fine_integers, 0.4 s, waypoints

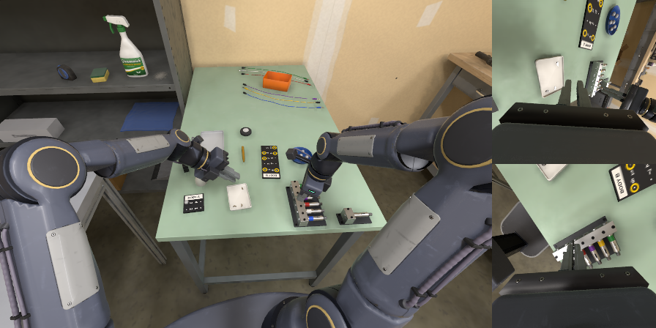R 388 -286 85, 8 16 -98, 81 -59 -3, 2. L 506 -97 98, -10 -70 -71, -10 -70 70, 10. Base. Camera 50 -21 668, 65 -17 -74, -25 -97 0
38832,-28640,8511,-26966,-13695,-2206,193,50641,-9714,9800,23551,-1673,-731,1046,0,0,0

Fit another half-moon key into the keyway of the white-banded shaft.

36788,-32195,7602,-26520,-17864,-2547,0,50807,-9425,10094,23549,-1678,-721,1046,40,-29,7
